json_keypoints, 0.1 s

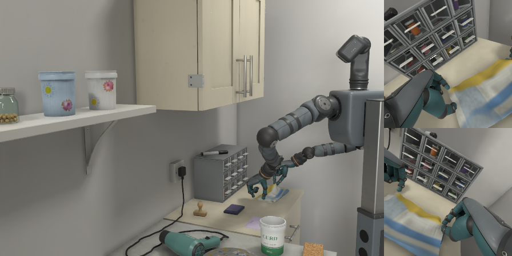R 427 167 45, 4 33 -94, 70 67 26, 0, tips 15 34 124, 19 47 124, 6 45 62, -10 43 56, -22 42 51. L 313 324 24, 12 -17 -98, -82 -57 0, 23, tips 15 -21 124, 15 -73 126, 6 -43 74, -10 -40 66, -22 -39 60. Camera -1285 1165 621, 94 -30 -15, -31 -95 -1
{"right": {"points": [421.7, 127.9, 158.5, 419.7, 160.5, 42.6, 433.7, 173.8, 47.8], "thumb": [15.4, 34.1, 124.2], "index": [19.0, 46.9, 124.3], "middle": [6.4, 45.1, 62.5], "ring": [-10.4, 42.9, 55.7], "little": [-22.0, 41.7, 50.6]}, "left": {"points": [299.0, 344.6, 141.7, 295.5, 311.4, 24.5, 330.6, 335.8, 24.3], "thumb": [15.1, -20.6, 124.2], "index": [15.1, -73.3, 125.7], "middle": [6.2, -43.4, 73.9], "ring": [-10.1, -40.1, 65.9], "little": [-21.5, -39.3, 59.8]}}

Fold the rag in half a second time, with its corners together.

{"right": {"points": [421.7, 128.0, 158.5, 419.7, 160.4, 42.6, 433.8, 173.9, 47.9], "thumb": [15.7, 42.9, 121.0], "index": [19.4, 37.9, 120.5], "middle": [6.4, 45.1, 62.4], "ring": [-9.8, 42.6, 55.8], "little": [-21.5, 41.7, 50.6]}, "left": {"points": [298.0, 343.3, 138.0, 296.3, 311.3, 20.8, 327.9, 333.2, 20.6], "thumb": [15.1, -25.6, 124.2], "index": [15.1, -67.3, 125.7], "middle": [6.2, -43.5, 74.1], "ring": [-10.1, -39.8, 66.1], "little": [-21.2, -39.4, 59.9]}}
